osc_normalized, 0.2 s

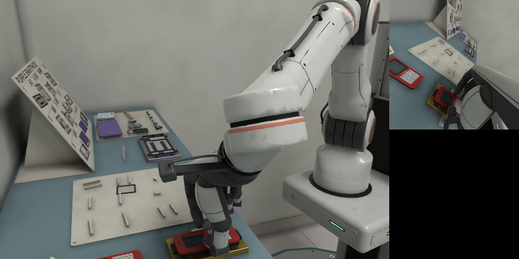R 597 155 22, 0 -1 -100, -15 -99 1, 19, tips 24 38 154, 24 95 156, 9 62 105, -14 57 93, -30 56 85. Base. Camera 829 577 394, -43 -84 -34, -89 45 -1

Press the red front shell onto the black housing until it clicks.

[-0.017, 0.003, 0.001, -0.014, 0.006, 0.010, 0.78, 0.000, 0.000, 0.000, 0.000, -0.010, 0.000, 0.000, 0.000, 0.000, 0.000, 0.000, 0.000, 0.000, 0.000, 0.000, 0.000, 0.000, 0.000]
